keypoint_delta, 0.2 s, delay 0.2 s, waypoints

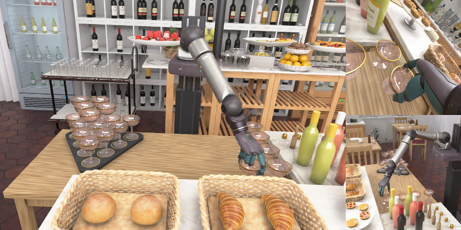R 313 544 813, 0 100 0, 58 0 -81, 78, tips 15 1 125, 23 96 126, 6 93 125, -10 40 64, -21 39 58. Base. Camera 639, 1 39 92, 100 -4 0

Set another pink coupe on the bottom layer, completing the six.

R500498501508500485488500512t500519500i499492501m500487499r500500497l501500499 B500500500
